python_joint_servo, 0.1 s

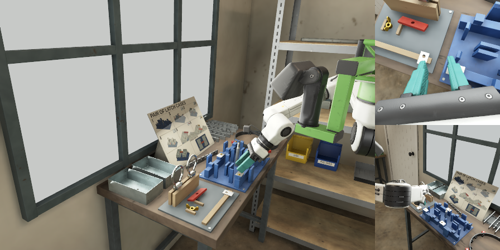R joints 66 106 -112 126 -106 27 26, 742 26 110, 44 42 -79, 69 -73 0, 38. Torso joints 372. Base. Camera 185 841 630, 69 -64 -34, -67 -74 2
arm.servo_j([1.160, 1.858, -1.958, 2.201, -1.857, 0.472, 0.452])
arm.gripper.move(0.038)
torso.move(0.372)
base.move(0.000, 0.000, 0.000)

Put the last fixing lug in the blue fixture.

arm.servo_j([1.123, 1.685, -1.820, 2.311, -2.150, 0.812, 0.855])
torso.move(0.371)
